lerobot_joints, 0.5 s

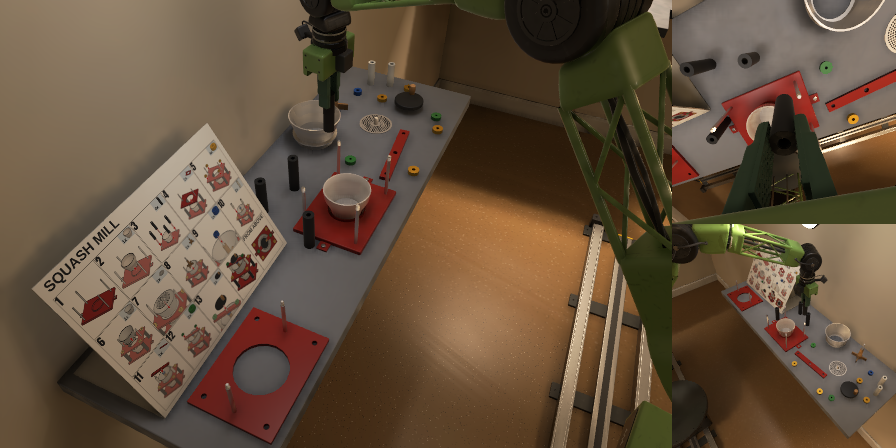R joints 14 38 75 0 67 -17, 933 -226 225, 0 0 -100, 4 -100 0, 21. Torso joints 549. Base. Camera 372 543 855, 40 -57 -72, -81 -58 1
{"j1.pos": 14.5, "j2.pos": 37.6, "j3.pos": 74.6, "j4.pos": -0.1, "j5.pos": 67.5, "j6.pos": -17.0, "grip.pos": 20, "t1.pos": 549.0, "forward.pos": 0.0, "left.pos": 0.0, "turn_left.pos": 0.0}

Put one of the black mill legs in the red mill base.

{"j1.pos": 16.1, "j2.pos": 37.3, "j3.pos": 75.1, "j4.pos": 0.0, "j5.pos": 67.3, "j6.pos": -17.4, "grip.pos": 0, "t1.pos": 549.0, "forward.pos": 0.1, "left.pos": 0.0, "turn_left.pos": 0.0}
